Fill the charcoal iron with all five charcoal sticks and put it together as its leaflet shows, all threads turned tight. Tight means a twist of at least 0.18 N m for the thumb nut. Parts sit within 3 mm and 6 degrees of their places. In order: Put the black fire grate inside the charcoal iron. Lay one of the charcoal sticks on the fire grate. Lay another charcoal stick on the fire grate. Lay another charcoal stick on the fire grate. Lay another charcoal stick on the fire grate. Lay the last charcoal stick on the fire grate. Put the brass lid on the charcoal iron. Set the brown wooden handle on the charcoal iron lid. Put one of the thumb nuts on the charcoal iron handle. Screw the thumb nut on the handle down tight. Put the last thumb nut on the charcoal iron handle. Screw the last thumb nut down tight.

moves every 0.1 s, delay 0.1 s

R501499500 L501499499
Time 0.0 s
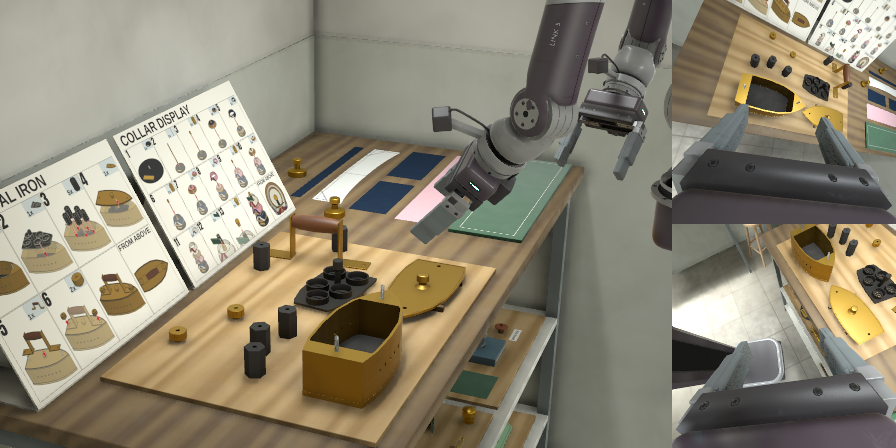C522 R601638657456573448424501564094e640529672 L530629587448573545537472589094e582521561

B500501497
B501503491
B502506481
B503510471
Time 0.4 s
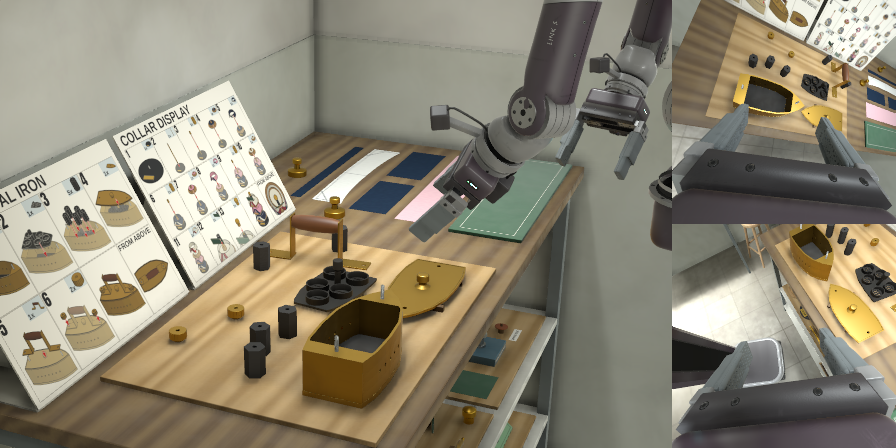C522 R602638658455573448425501566094e640529672 L529629589449573545539473588094e581521561

B504513462
B505515454
B506518446
B507520440
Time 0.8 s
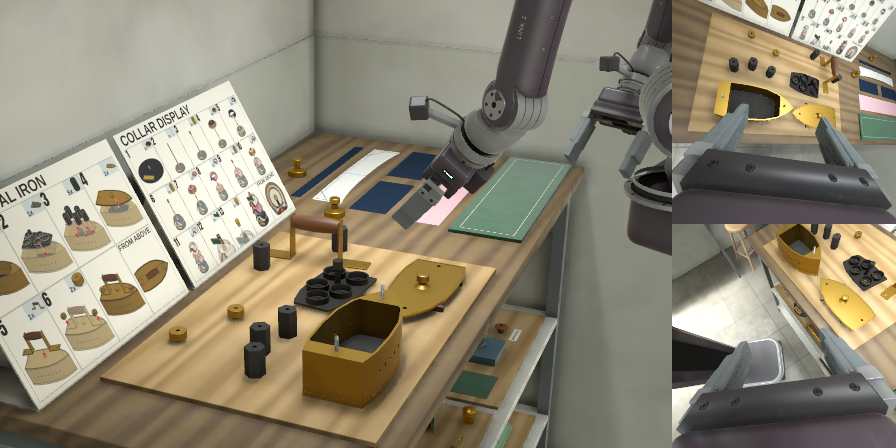C522 R606638661449573454434501575094e645529670 L525629602455573551549472582094e574521567

B508522433
R500500499 B509523428
B509524424
B509525422
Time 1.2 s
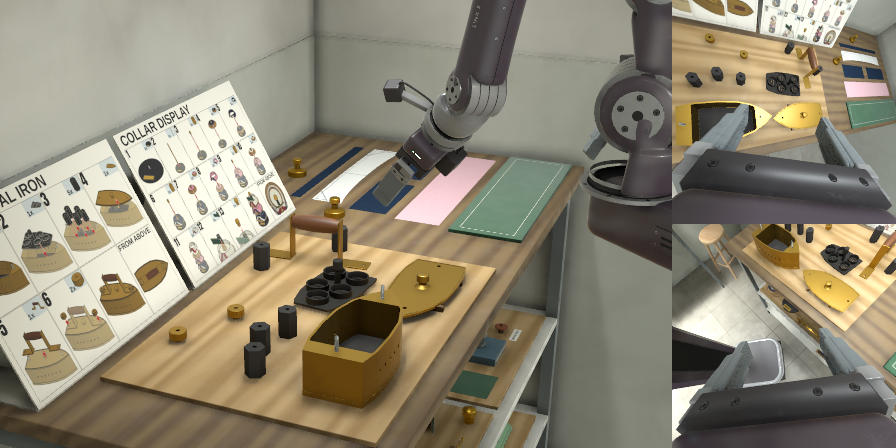C522 R613638664441573466450501587094e653529666 L522629623466573560565472570094e563521578

B510526420
B510527419
B510526420
B509525422
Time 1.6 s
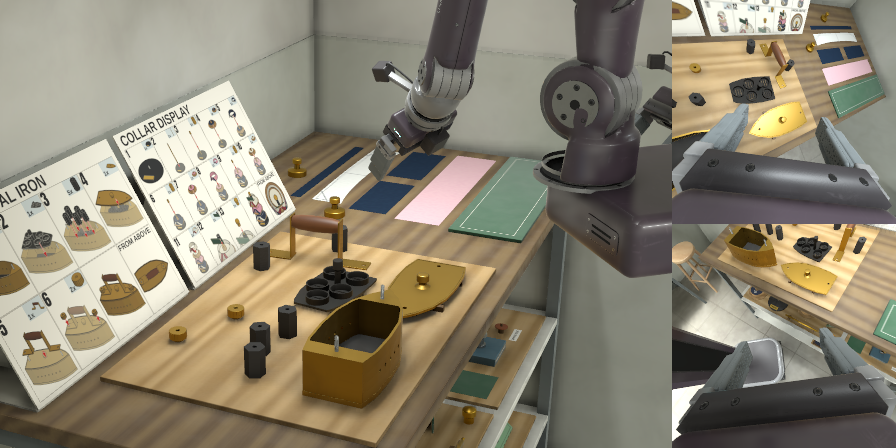C522 R622638667434573481473501596094e662529659 L524629649482573566581473553094e554521595

B509524426
B508523430
B507521435
L501499499 B506519441
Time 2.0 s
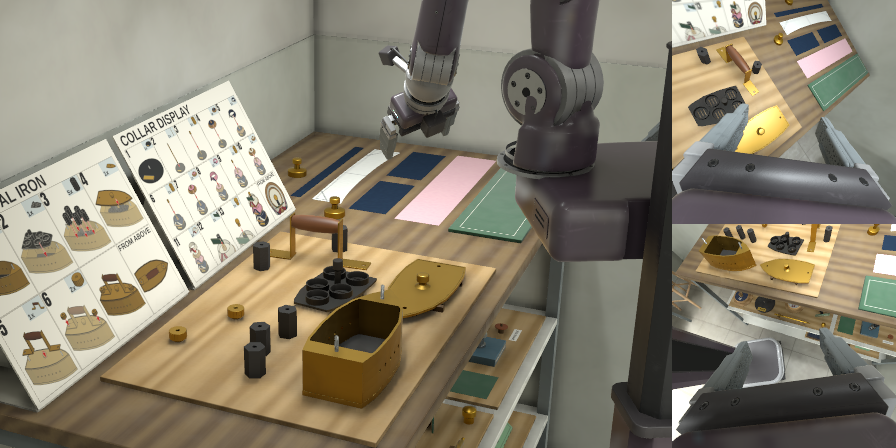C522 R631638667432573496495501600094e668529650 L532629672497573568590472533094e548521613

B506517448
B505514456
B504512465
B503509474
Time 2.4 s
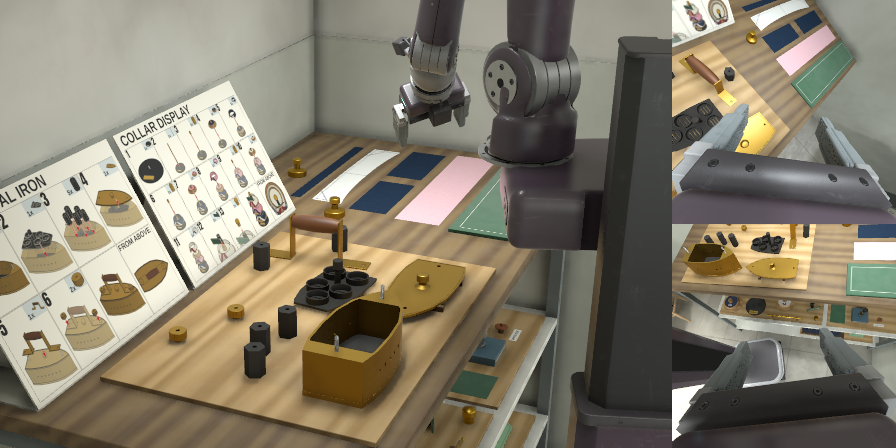C522 R637638666432573506510501599094e672529644 L539629686507573568594472520094e547521626

B502505484
B501502493
hold
hold
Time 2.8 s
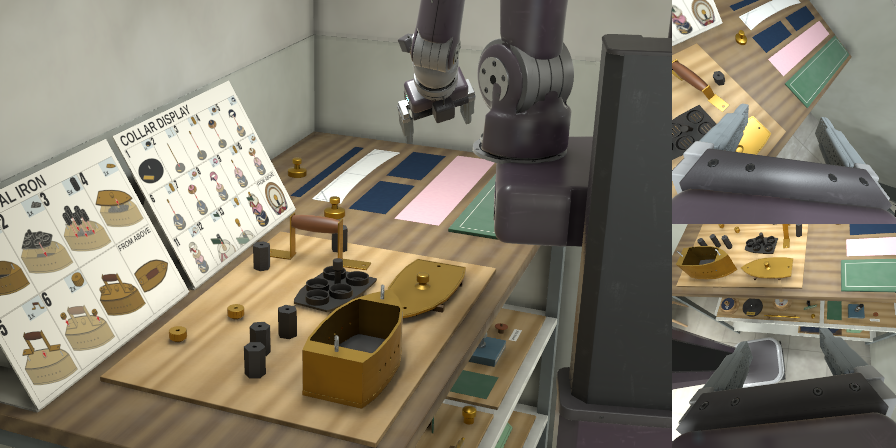C522 R639638666432573509514501599094e672529641 L542629689510573568595472516094e547521631

hold
hold
L494506497499499500460
L488513495496498501460
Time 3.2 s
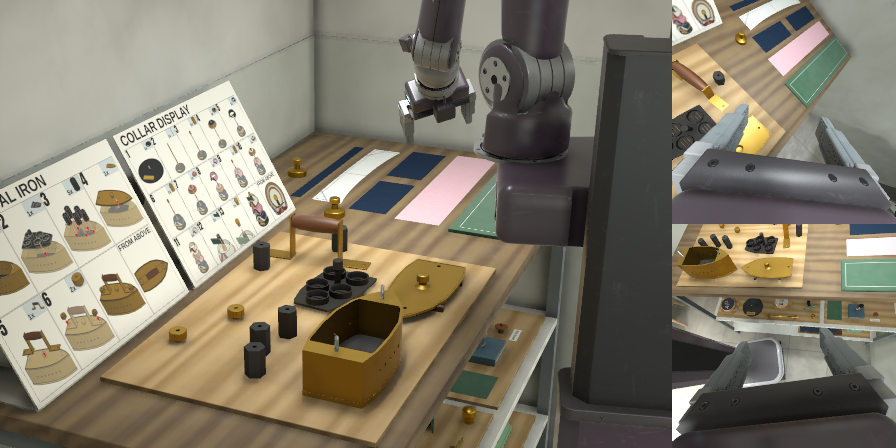C522 R639638666432573509514501599094e672529641 L542629689510573568595473516094e547521631

L481522492489494502460
L475529489481488504486
L473530489477484506500
L473528489476482508500
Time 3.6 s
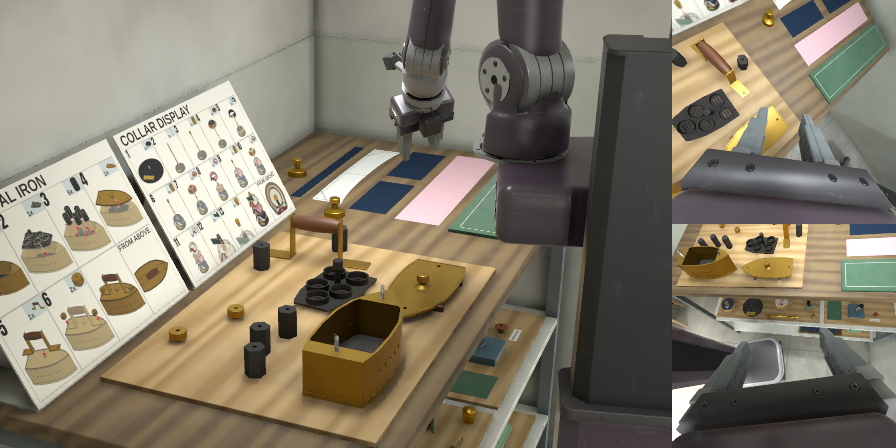C522 R639638666432573509514501599094e672529641 L533640686499585552593481532044e544525635

L478524489480483507500
L485520490485485504500
L486518491488485503500
L479522490489482501500e495528507
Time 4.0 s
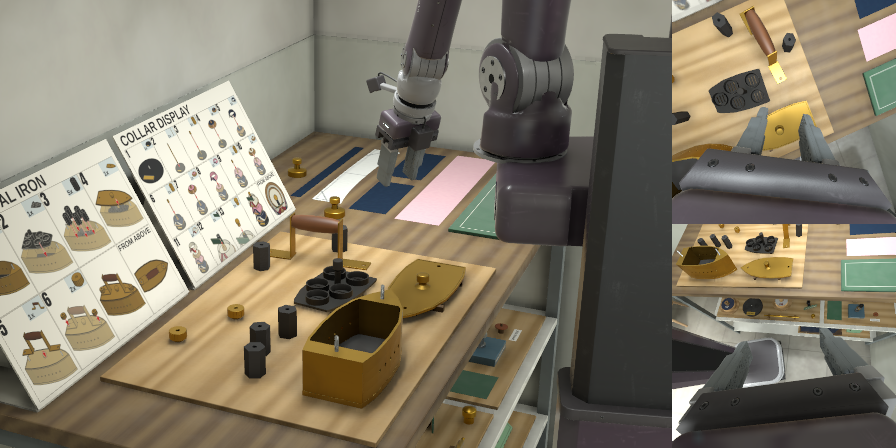C522 R639638666432573509514501599094e672529641 L524651682484595525583499556044e548535636

L471530488490476497500e478525525
L468537488492473491500
L468538488494473487500
L470535488496477487500
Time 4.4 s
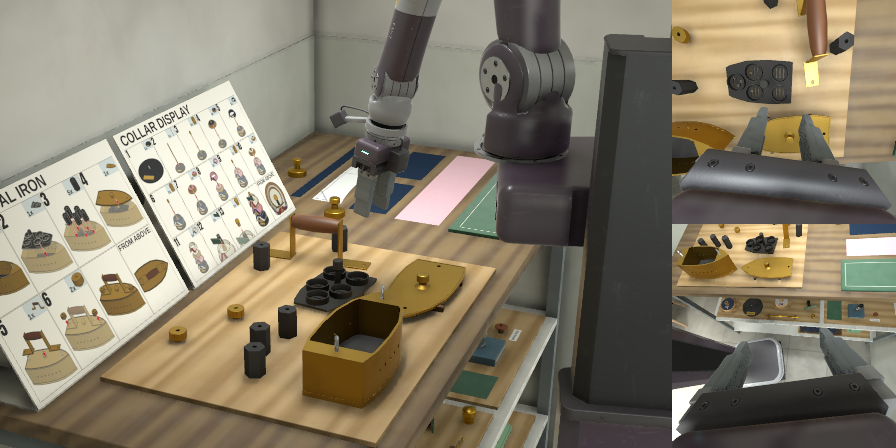C522 R639638666432573509514501599094e672529641 L512665678488599506558503581044e540547643

L473531489497483490500
L480524491498489495500
L487516493
L492508496
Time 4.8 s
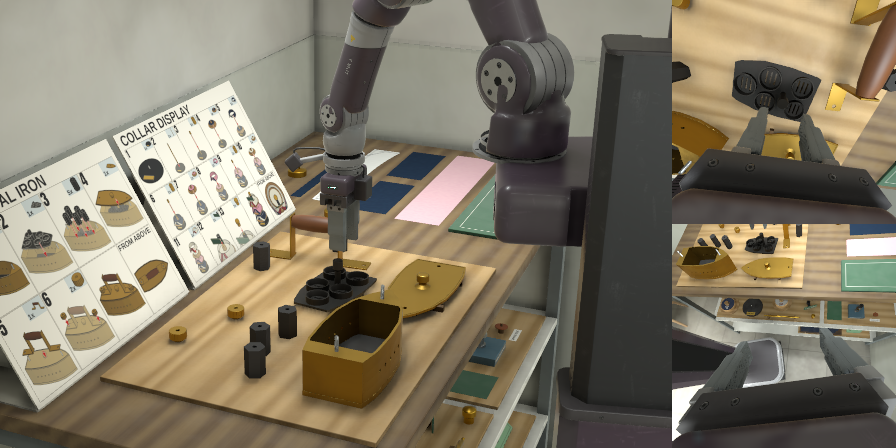C522 R638638666433573509514501599094e672529641 L501678674500600500539500592044e525559648

L497502498501500500500
hold
hold
hold
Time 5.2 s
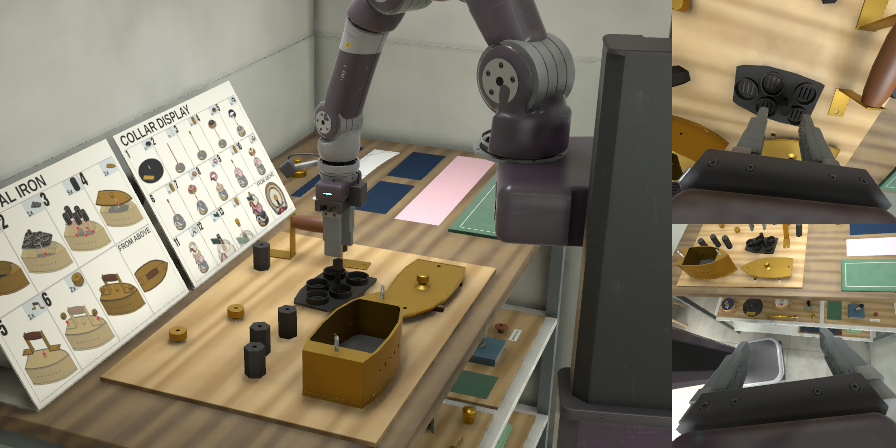C522 R639638666432573509514501599094e672529641 L500679673500600500539500592044e523561648

hold
hold
L501498499
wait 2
L501500499
L500505500
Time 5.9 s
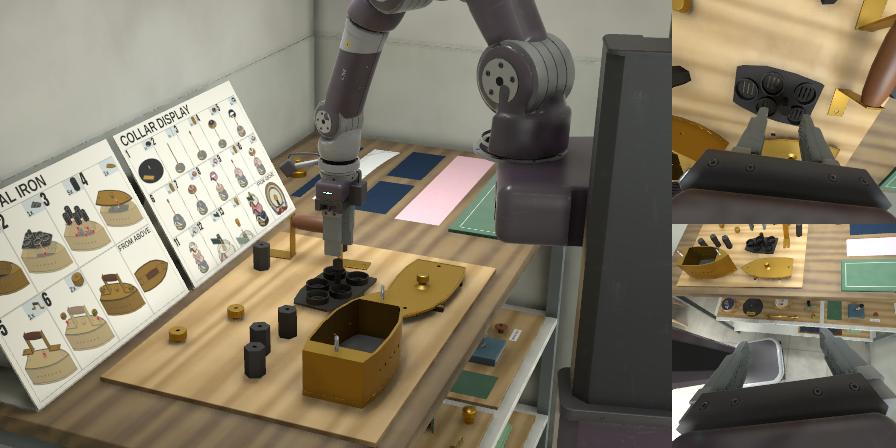C522 R639638666432573509514501599094e672529641 L500679673500600500539500592044e523561648

L499510500
L499516500
L500520500
L501517500500500501500
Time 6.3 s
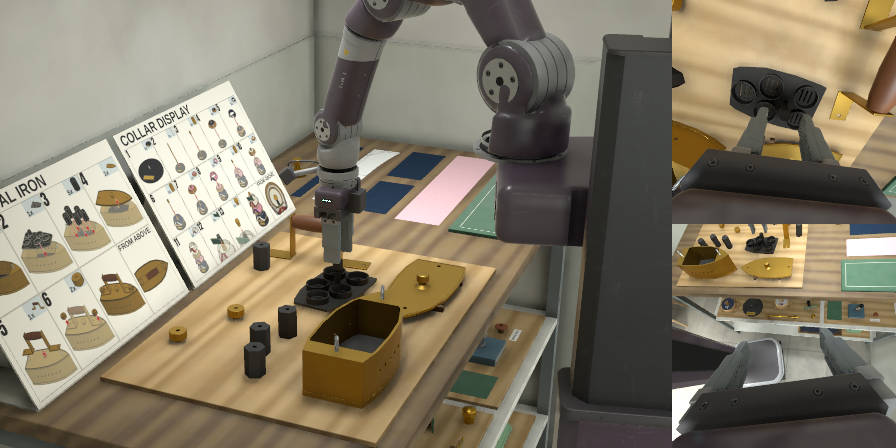C522 R639638666432573509514501599094e672529641 L500684674500600500539500592044e521565649

L501510499
L501504499
L500500499500500500500
hold
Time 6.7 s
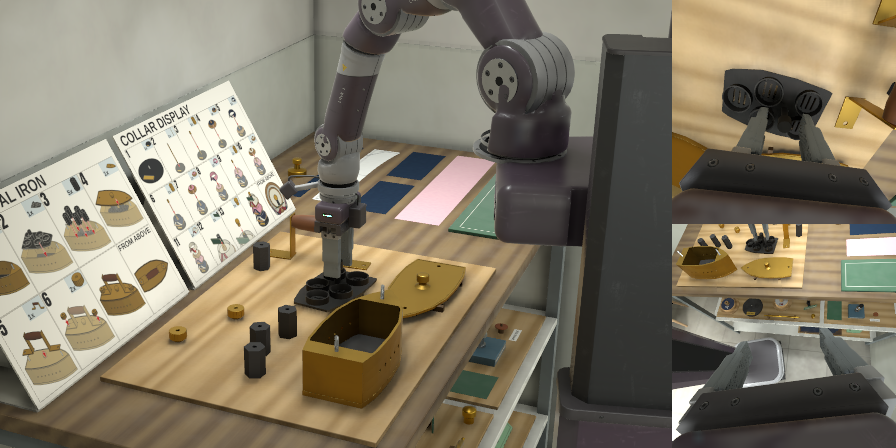C522 R639638666432573509514501599094e672529641 L500689674500600500539500592044e521570651

hold
L501499499500500500464
hold
hold
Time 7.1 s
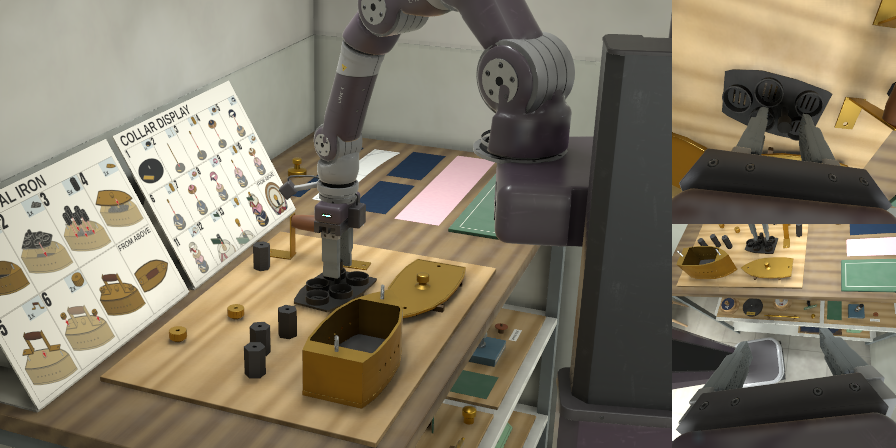C522 R639638666432573509514501599094e672529641 L499689674500600500539500592033e521570651

hold
L501498499
L501492499
L500483498500499500500
L500472496500494500500
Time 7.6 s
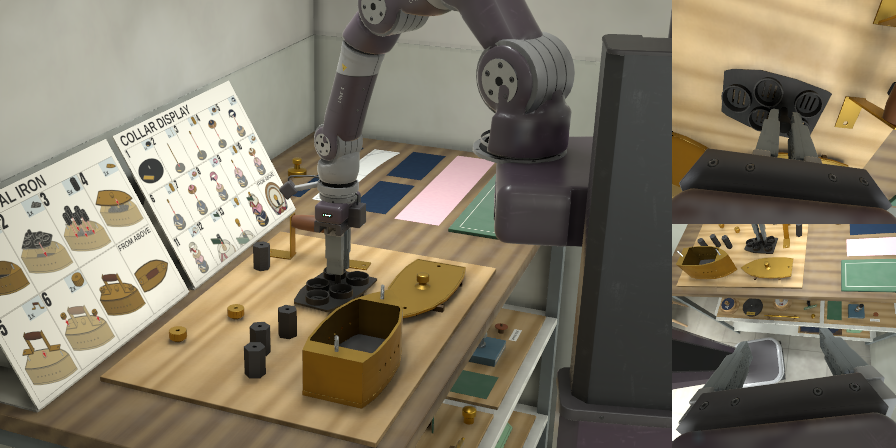C522 R639638666432573509514501599094e672529641 L500689674500600500539500592017e521569651

L500463493500488501500
L499465491500481501500
L498472489500475500500
L498479487500473500500
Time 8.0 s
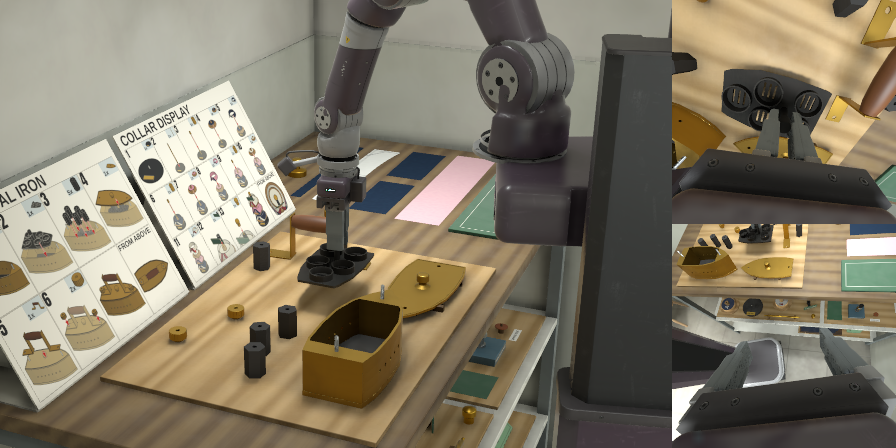C522 R639638666432573509514501599094e672529641 L499676672499600500522500598017e523558647

L498482486499474500500e503488489
L499485485499474500500e503490489
L499486484500474500500e503490488
L499486482500474500500
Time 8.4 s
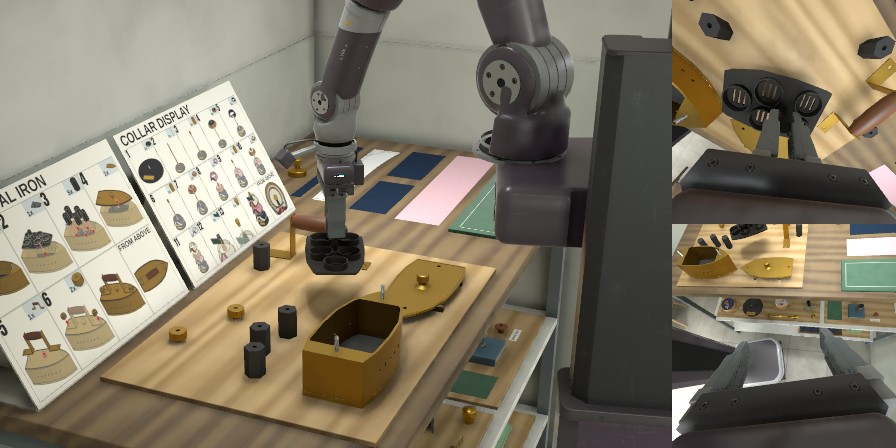C522 R638638666432573509514501599094e672529641 L498669666500600500481501598017e524551641

L500487481500474500500
L500488480499474501500
L500490479499474500500
L500491479500474500500
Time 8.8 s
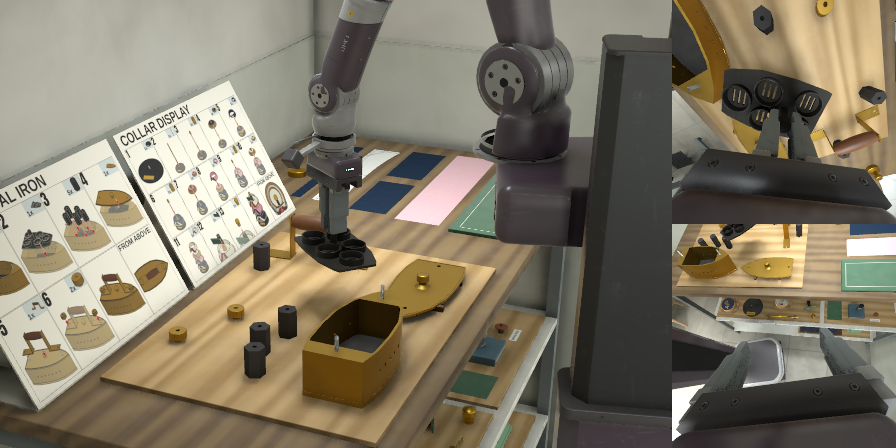C522 R639638666432573509514501599094e672529641 L498664658500600500444500583017e525546635

L500491478500474500500
L501491477499474500500
L502492477499474500500
L502492477499474500500
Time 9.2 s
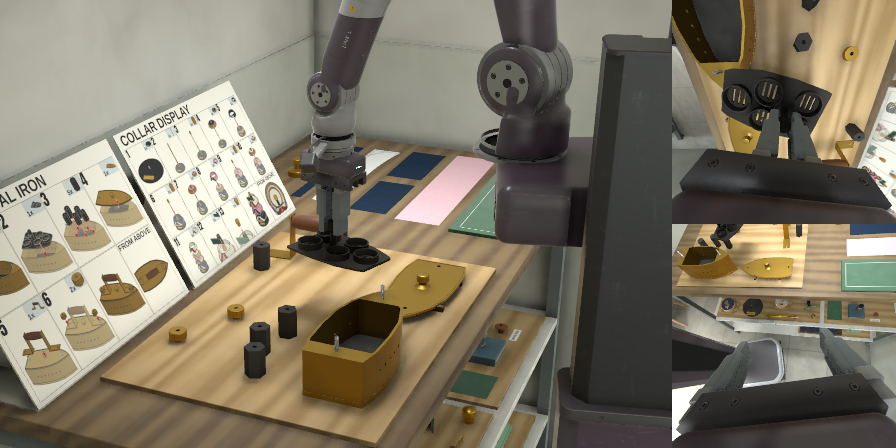C522 R639638666432573509514501599094e672529641 L497661649500600500416500554017e526543630

L502493477500474500500
L502493476500474500500
L503493476499474500500
L503493476499474500500
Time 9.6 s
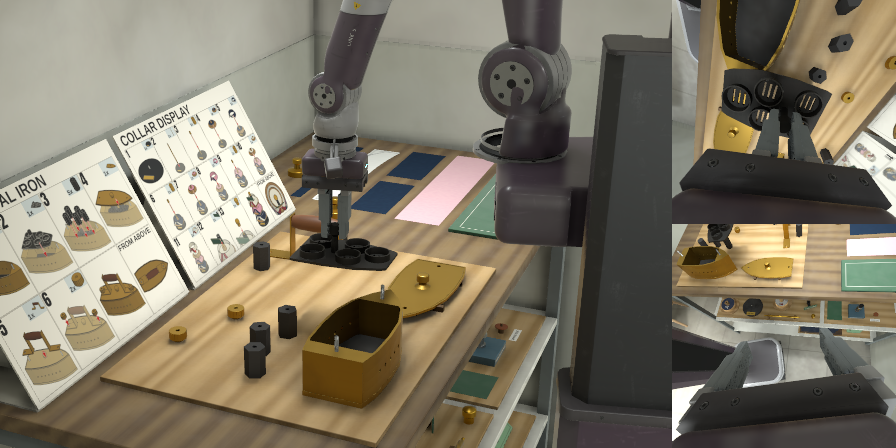C522 R639638666432573509514501599094e672529641 L498659639500600500401500517017e526540624

L504494476500474500500
L504494476500474499500
L504494476499474499500
L505495476499474500500
